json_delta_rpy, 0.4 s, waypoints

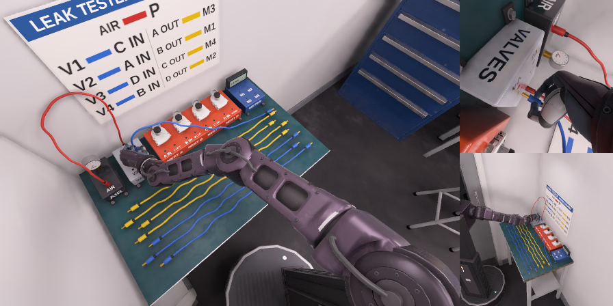R 543 -578 877, 14 -92 -37, 99 16 -1, 1, tips 14 28 90, 16 47 92, 6 37 53, -8 33 49, -16 31 47. Base. Camera 270 -212 1525, -7 -44 -89, -100 8 4

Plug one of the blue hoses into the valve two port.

{"arm": {"position": {"x": -0.4, "y": 0.1, "z": -8.3}, "rotation": {"roll": -0.3, "pitch": -0.2, "yaw": 0.0}, "thumb": {"thumb_x": 3.6, "thumb_y": 22.2, "thumb_z": -14.6}, "index": {"index_x": 4.9, "index_y": -20.8, "index_z": -16.6}, "middle": {"middle_x": 0.0, "middle_y": 0.0, "middle_z": -0.1}, "ring": {"ring_x": -0.1, "ring_y": 0.1, "ring_z": -0.5}, "little": {"little_x": 0.7, "little_y": 0.1, "little_z": 0.5}}, "base": {"forward": 0.3, "left": -0.1, "turn_left": 0.0}}
